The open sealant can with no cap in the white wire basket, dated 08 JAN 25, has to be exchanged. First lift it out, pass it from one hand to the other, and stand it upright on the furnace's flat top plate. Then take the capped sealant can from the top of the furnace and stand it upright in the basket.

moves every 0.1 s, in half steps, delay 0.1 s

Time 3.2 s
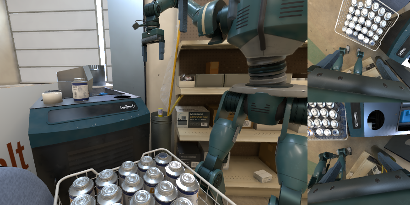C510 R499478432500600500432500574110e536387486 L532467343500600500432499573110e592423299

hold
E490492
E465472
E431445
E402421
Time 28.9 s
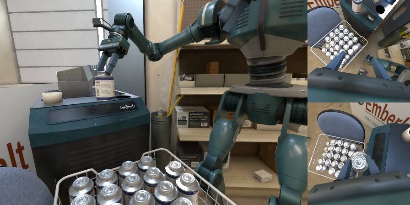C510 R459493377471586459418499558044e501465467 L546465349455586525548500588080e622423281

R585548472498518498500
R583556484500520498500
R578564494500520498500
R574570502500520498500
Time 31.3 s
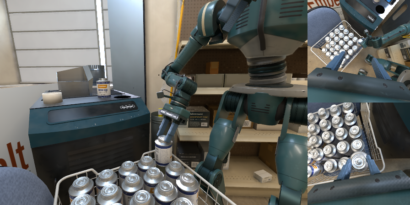C510 R508556377456587476452500588044e524497464 L546465349455586525548500588080e622423281

R502554500
R504540500
R500524500
R500516502
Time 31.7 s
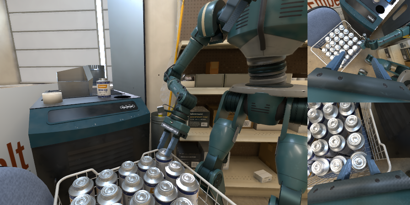C510 R508569377456587476453500588044e527500462 L546465349455586525548500588080e622423281

R500506502
hold
hold
R502504500500500500516
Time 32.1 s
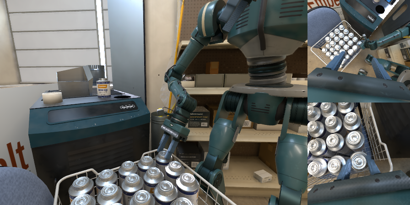C510 R508571377456586476453500588044e528500461 L546465349455586525548500588080e622423281

hold
hold
hold
R500492502
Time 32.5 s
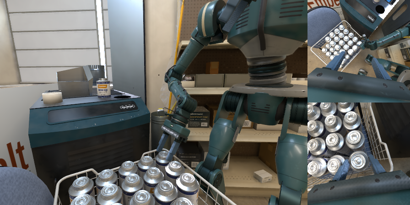C510 R508571377456586476453500588060e528500461 L546465349455586525548500588080e622423281

R502478502
R504458504500500500503
R508440504
R510424506500500500515e479480515
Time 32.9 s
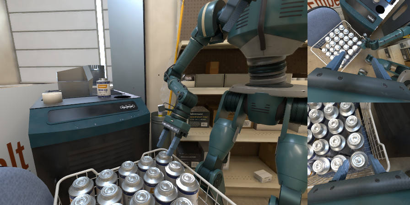C510 R509565377456586476452500588063e527499463 L546465349455586525548500588080e622423281

R514414509e477478513
R514414507500500500515e481480511
R514422507e486484505
R510438506500502500506
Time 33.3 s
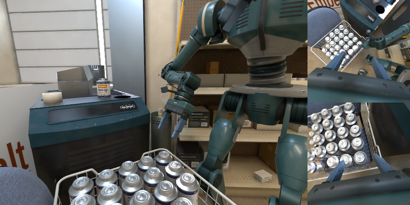C510 R512548379456586476452500588086e523495466 L546465349455586525548500588080e622423281

R508456504
R504476502
hold
R500498500
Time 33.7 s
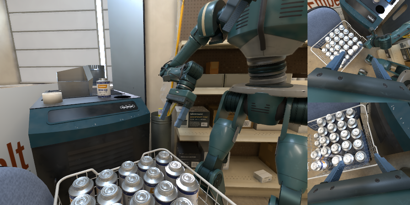C510 R513539380456587476453500588090e521493466 L546465349455586525548500588080e622423281

hold
hold
hold
hold
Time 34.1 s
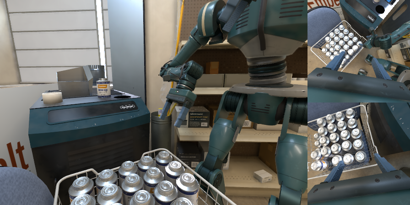C510 R513539380456586476453500588090e521493466 L546465349455586525548500588080e622423281

hold
hold
hold
